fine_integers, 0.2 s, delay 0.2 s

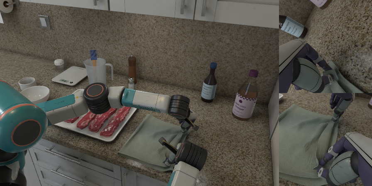R 602 -90 26, -33 32 -88, 81 58 -9, 0, tips 16 40 122, 21 55 121, 6 36 87, -8 31 78, -18 32 70. L 753 49 24, -7 20 -98, -92 -40 -2, 0, tips 16 -40 122, 21 -55 121, 6 -37 87, -9 -32 78, -18 -32 70. Camera 282 -596 698, 31 79 -53, 93 -37 0
60164,-8985,2597,-12444,-23629,-1861,0,1641,4037,12168,2076,5474,12076,593,3639,8700,-828,3145,7823,-1805,3220,7012,75330,4862,2410,-25142,16368,2562,0,1608,-4024,12217,2113,-5462,12074,631,-3698,8675,-860,-3162,7844,-1799,-3228,7006

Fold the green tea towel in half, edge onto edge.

60292,-9249,2353,-12486,-23633,-1863,0,1646,4526,12007,1987,5062,11910,572,3666,8688,-830,3145,7793,-1736,3197,7060,75491,4613,2161,-25118,16376,2524,29,1614,-4606,12016,2073,-4962,11905,638,-3653,8669,-861,-3157,7777,-1770,-3255,7068
